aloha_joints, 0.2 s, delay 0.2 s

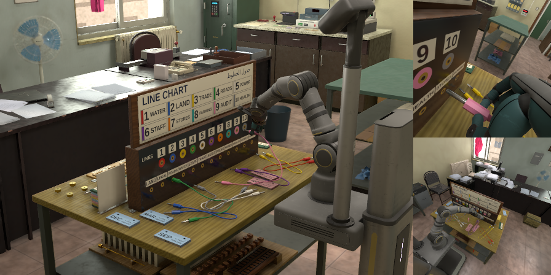R joints 4 25 -17 101 134 -30 -64, 540 -236 165, 41 0 -91, 0 -100 0, 2, tips 15 28 90, 15 48 91, 5 37 53. Torso joints 553. Base. Camera -735 1706 942, 59 -74 -32, -79 -62 -1
[0.077, 0.432, -0.293, 1.759, 2.334, -0.525, -1.115, 0.03, 0.015, 0.028, 0.090, 0.015, 0.048, 0.091, 0.005, 0.037, 0.053, 0.553, 0.000, 0.000, 0.000]

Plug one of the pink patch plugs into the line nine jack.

[0.152, 0.573, -0.222, 1.558, 2.408, -0.562, -1.221, 0.00, 0.019, 0.053, 0.074, 0.022, 0.024, 0.068, 0.005, 0.037, 0.053, 0.553, 0.000, 0.000, 0.000]
